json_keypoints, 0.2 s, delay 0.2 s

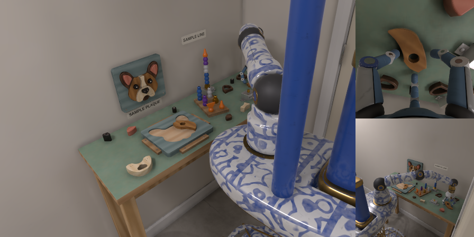R 447 -518 21, 1 1 -100, 18 98 1, 73, tips 0 -44 147, 39 22 146, -38 22 146. Base. Camera -245 599 622, 66 -54 -52, -68 -72 -12
{"arm": {"points": [446.0, -519.2, 140.8, 438.4, -563.9, 20.3, 455.0, -472.4, 21.3], "thumb": [0.0, -44.4, 146.6], "index": [38.8, 22.4, 146.1], "middle": [-38.4, 21.9, 146.2]}, "base": [0.0, 0.0, 0.000]}

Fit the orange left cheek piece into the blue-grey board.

{"arm": {"points": [446.6, -518.5, 137.3, 438.5, -564.4, 17.2, 455.2, -472.2, 17.4], "thumb": [0.0, -44.7, 146.7], "index": [39.1, 22.7, 146.1], "middle": [-38.8, 22.0, 146.2]}}
